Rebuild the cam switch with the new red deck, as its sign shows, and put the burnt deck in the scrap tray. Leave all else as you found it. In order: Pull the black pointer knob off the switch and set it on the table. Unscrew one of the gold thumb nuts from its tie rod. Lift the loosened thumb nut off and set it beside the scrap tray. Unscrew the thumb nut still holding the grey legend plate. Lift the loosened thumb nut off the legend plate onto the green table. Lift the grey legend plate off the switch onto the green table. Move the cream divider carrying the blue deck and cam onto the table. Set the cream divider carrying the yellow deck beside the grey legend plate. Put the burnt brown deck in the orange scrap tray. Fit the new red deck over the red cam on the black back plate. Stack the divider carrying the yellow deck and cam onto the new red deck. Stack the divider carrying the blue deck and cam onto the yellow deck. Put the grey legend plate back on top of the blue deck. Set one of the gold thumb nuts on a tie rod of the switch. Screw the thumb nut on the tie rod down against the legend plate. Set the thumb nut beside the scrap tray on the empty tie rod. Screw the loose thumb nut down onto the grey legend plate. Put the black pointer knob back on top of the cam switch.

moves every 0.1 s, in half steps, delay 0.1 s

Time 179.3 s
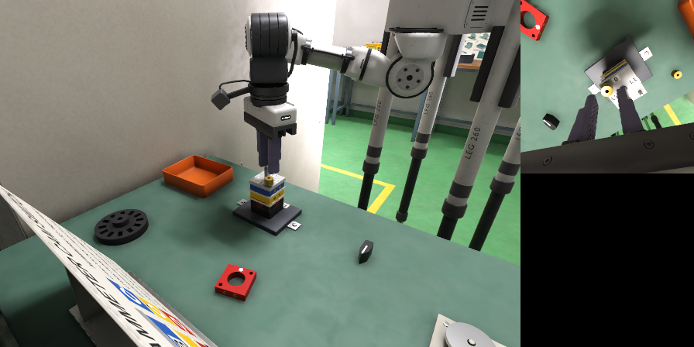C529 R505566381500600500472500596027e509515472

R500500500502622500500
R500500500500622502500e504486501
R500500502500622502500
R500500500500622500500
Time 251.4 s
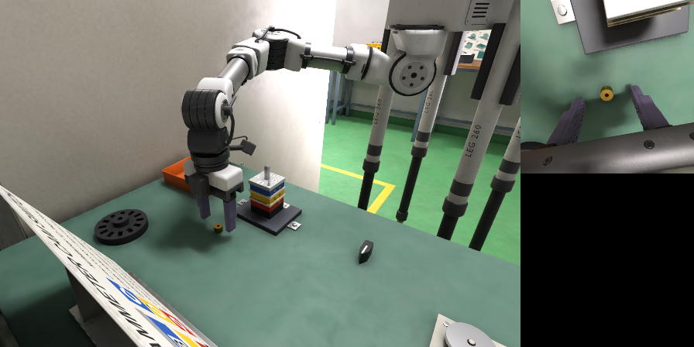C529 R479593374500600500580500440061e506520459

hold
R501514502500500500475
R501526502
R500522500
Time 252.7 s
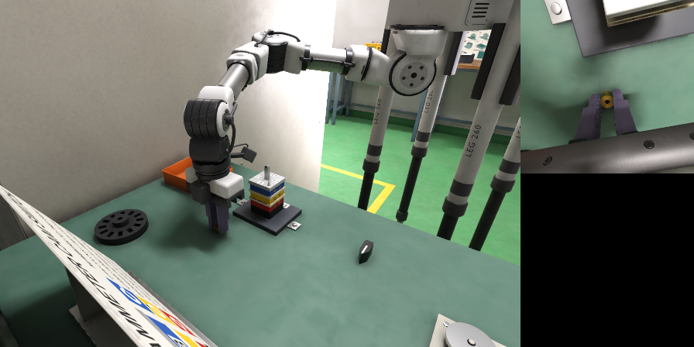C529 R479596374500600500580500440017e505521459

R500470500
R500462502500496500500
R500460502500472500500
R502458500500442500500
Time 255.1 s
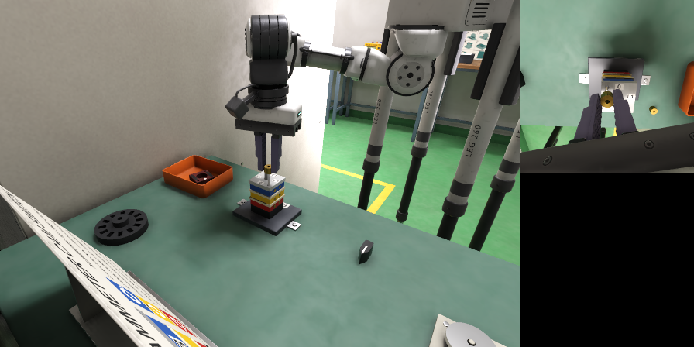C529 R505567382500600500408500539017e507520472

R500500500
R499510498
R499520498
R500524498
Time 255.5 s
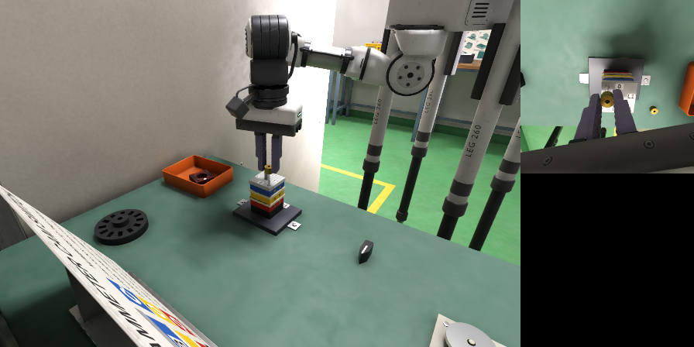C529 R505568381500600500408500539017e507521472

R500520500
R500516500
R500512500
R500512500
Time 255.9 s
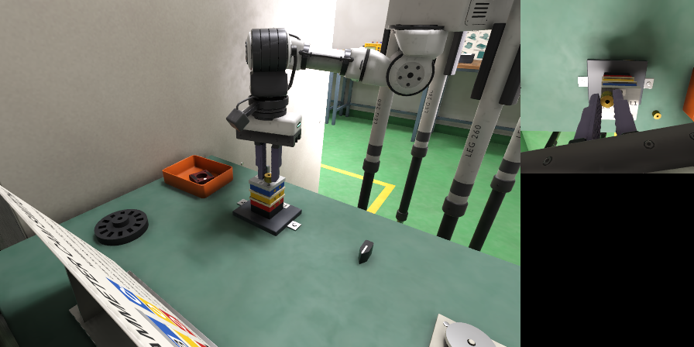C529 R505572381500600500408500539017e507522472

R500510500
R500506500
hold
hold
R498506500500550500500
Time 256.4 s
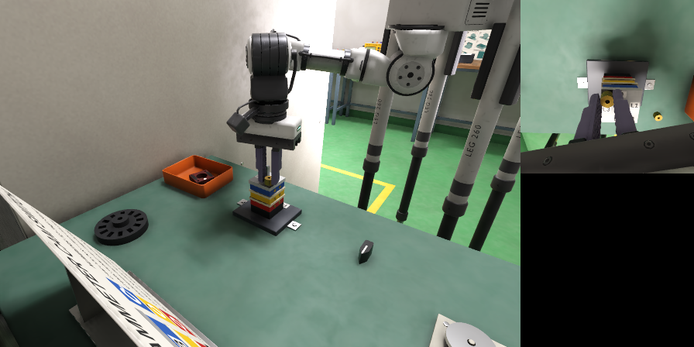C529 R505573381500600500408500539017e507523472

R498506500500600500500
R498506501500622500500
R498506501500622500500
R498506501502624500500
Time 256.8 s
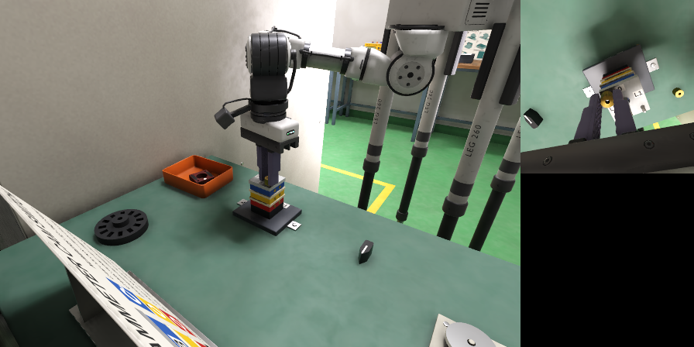C529 R505573381500600500453500588017e508520472

R500506502502624500500
R500506502502624500500
R500506502502624500500
R500506502502624500500
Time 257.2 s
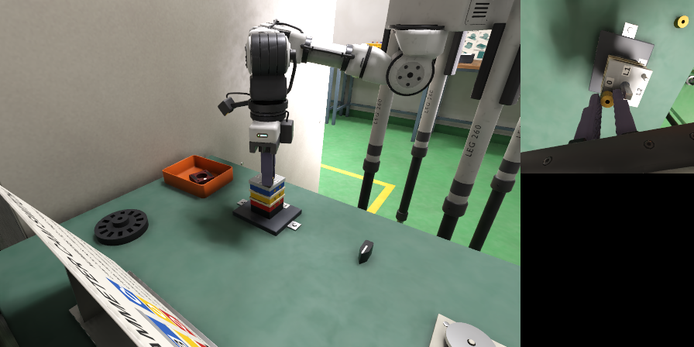C529 R505573382500600500540500592017e509515473

R500506502502624500500
R500506502502624500500
R500506502502624500500
R501506502502624500500
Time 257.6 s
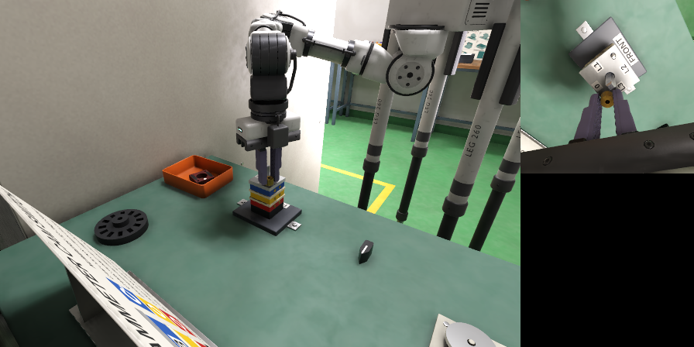C529 R505573382500600499597500526017e510509473

R501506502502624500500
R502506500502624500500
R502506500502624500500e500498498
R502506500502624500500e497508497
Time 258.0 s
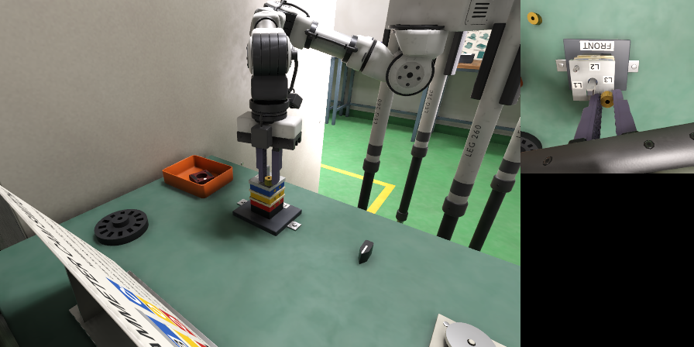C529 R505573382500600499580500440017e511504472

R500506500500622498500e499500496
R500506500500622498500e498504500
R500506500502624500500
R500506500502624500500e498508501
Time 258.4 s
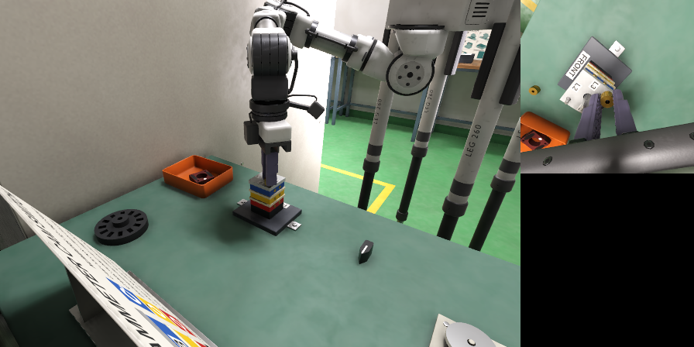C529 R505573382500600499504499400017e511504472

R500506500502624500500e496512499
R500506500500624498500
R500506500500616498500
R500506500502574500500
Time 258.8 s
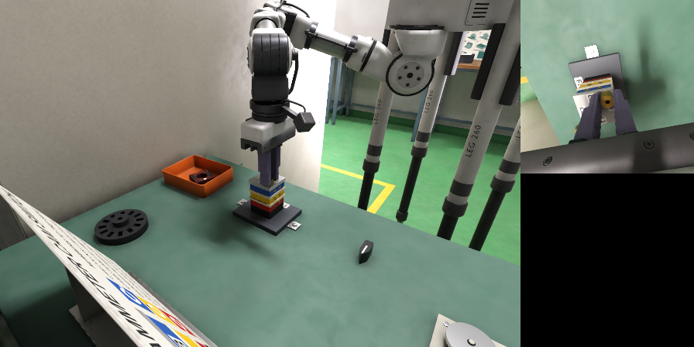C529 R505573381500600499424499435017e512502471

R500506500502528500500
R500506500500506498500
hold
R500506500500500500510
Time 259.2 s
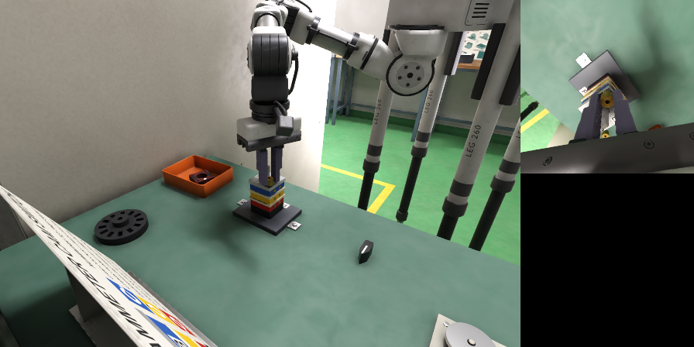C529 R505573381500600500412500453017e512501471

hold
hold
hold
R500496500500496500500
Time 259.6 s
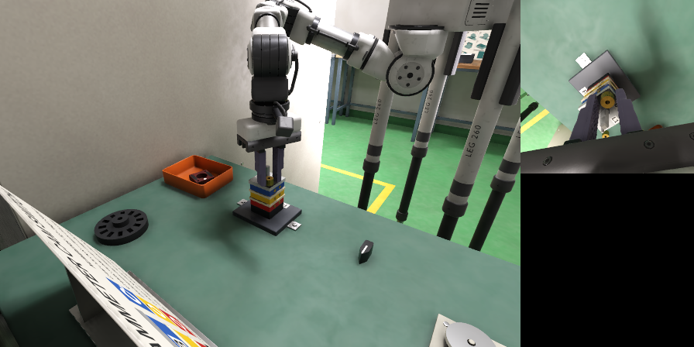C529 R505574381500600500412500453027e512501471

R500476502500470500500
R500458502500440500500e493524511
R500462502500410500500e485548509
R498478501500388498500e486546507
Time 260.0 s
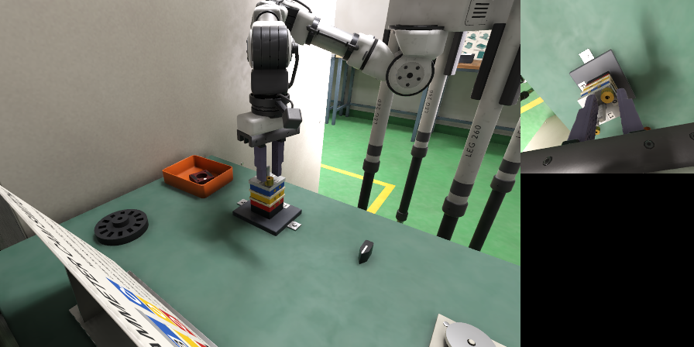C529 R505568381500600500430499429027e511506472

R498490500500380498500e490534500
R500496500500378500500e494518499
R500500500500378500500
R500502500498378500500
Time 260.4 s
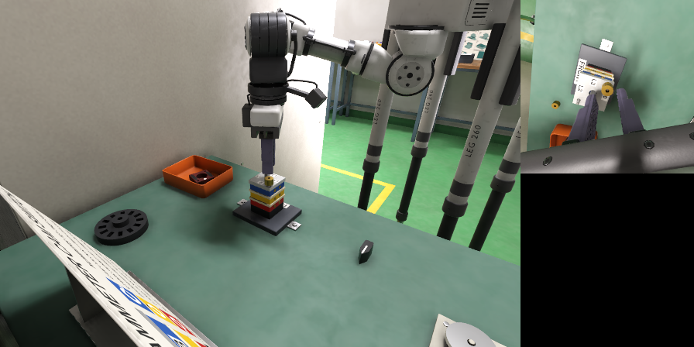C529 R505566382500600500510500401027e509511472

R500502500498378500500
R500500500500378500500
R500500500500378500500
R500500500500378500500
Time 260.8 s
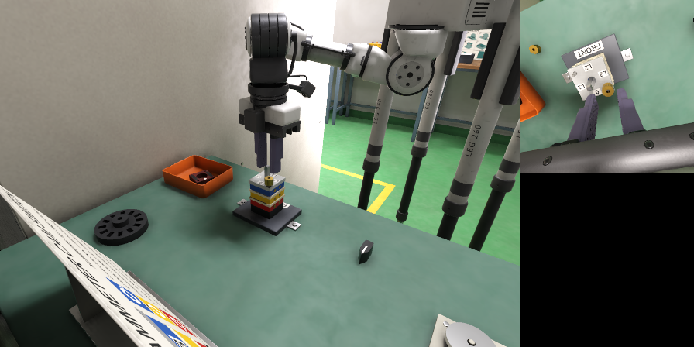C529 R505566382500600500584500446027e508517472

R500500500498376500500
R500500500500376500500
R500500500500378500500
R500500500500378500500
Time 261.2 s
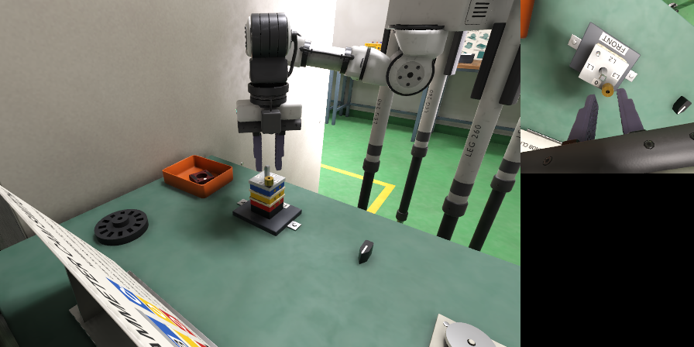C529 R505566382500600500595500533027e507521472

R500502500500378500500e499510498
R500500500500378500500
R500500500500378498500e502486500
R500500500500378498500
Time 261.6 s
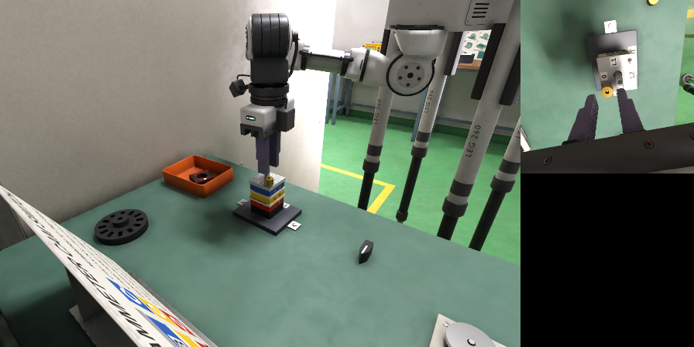C529 R505566382500600500534500594027e507522472

R500500500498378500500e500502500
R502502499498378500500
R500504500500378500500
R500512500500382500500
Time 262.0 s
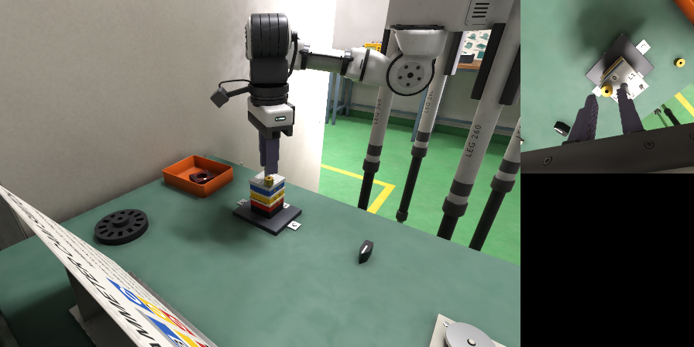C529 R505566382500600500447500585027e507524471

R500530500500408500500
R500544500500438500473
R500532500500470500500
R500512500500490500500
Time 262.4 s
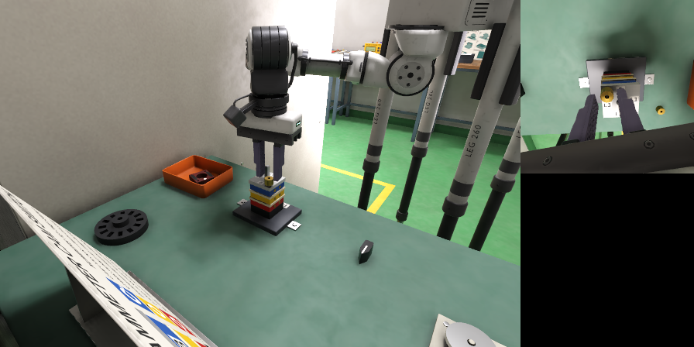C529 R505572382500600500410500543027e507528472

hold
hold
hold
R500500500500508500500
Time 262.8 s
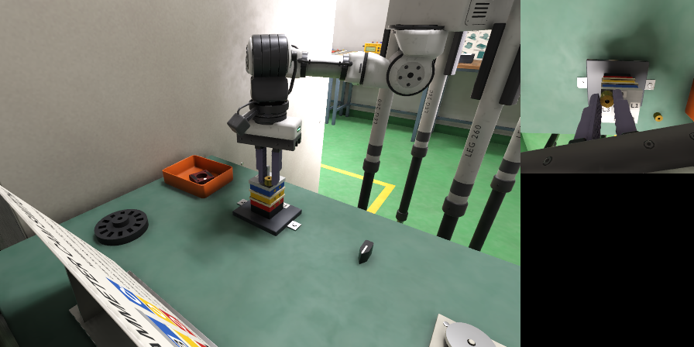C529 R505573382500600500408500539017e507529472

R500500500500550500500
R500500500500596500500
R500500500500618500500
R500500500502622500500
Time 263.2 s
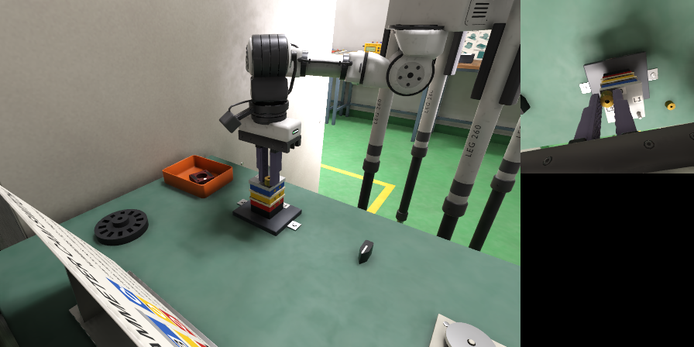C529 R505574382500600500427500569017e507528472

R500500500502622500500
R500500500500622500500e501490502
R500500502500622500500
R500500502502622500500
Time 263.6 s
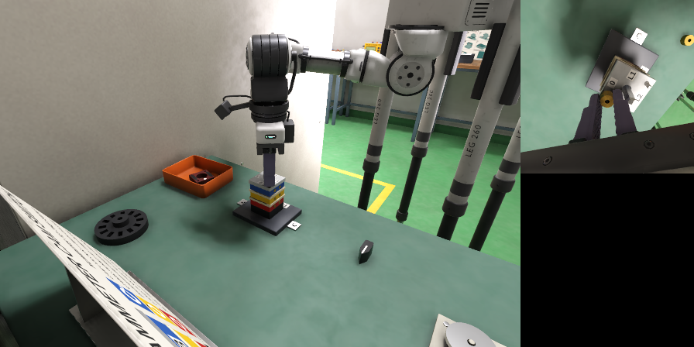C529 R505574382500600500508500600017e507525472

R500500502502622500500
R500500500502622500500
R500500502502622500500
R500500502500624500500e502486499
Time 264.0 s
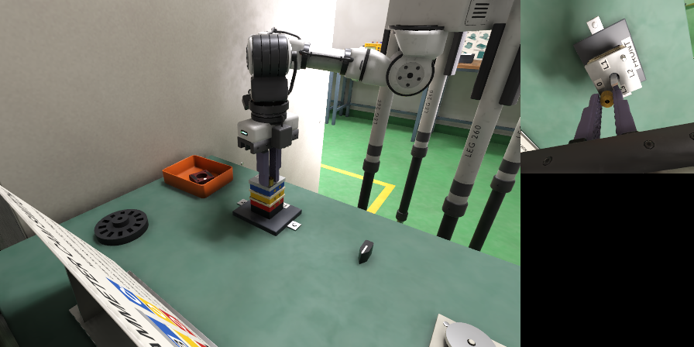C529 R505574381500600500589500546017e508520472

R500500502500624500500
R500500502502622500500
R500500502502622500500
R500500502502622500500
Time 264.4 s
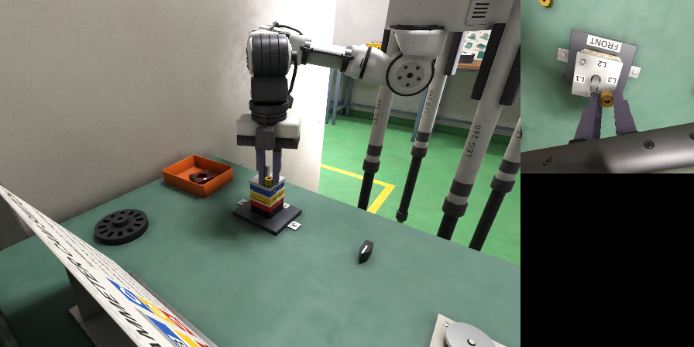C529 R505574381500600500595500470017e508517473

R500500502500622500500
R500500502502622500500
R500500502502622500500
R500500500502622500500e505476497
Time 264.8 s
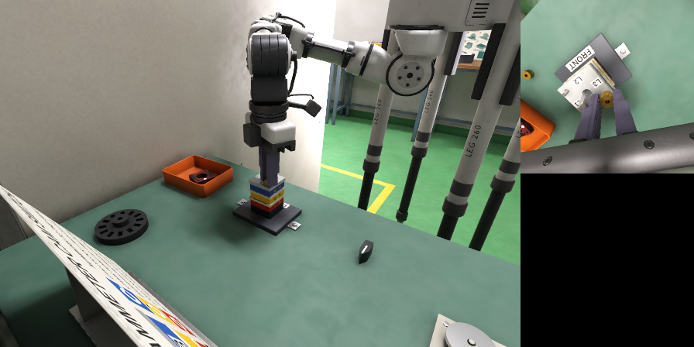C529 R505574381500600500525500403017e510510472

R500500500502624500500
R500500500502622500500
R500500502502622500500
R500500502502614500500
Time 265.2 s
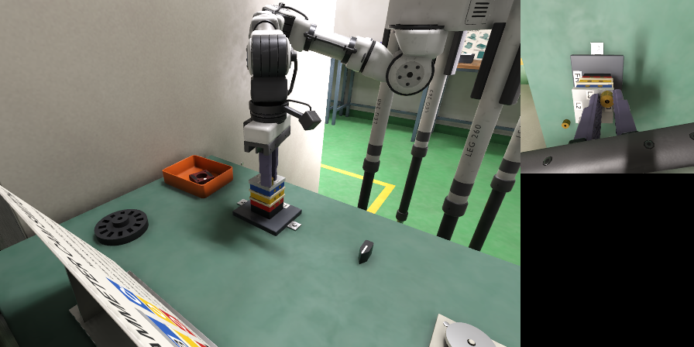C529 R505574382500600500440499420017e511504472

R500500500500572500500
R500500500500528500500
hold
hold
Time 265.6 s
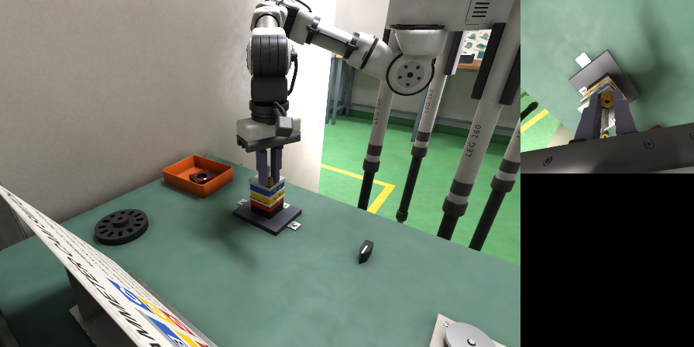C529 R505574382500600500412499453017e512501471

R500500500500500500510
hold
hold
hold
R500496500500494500500
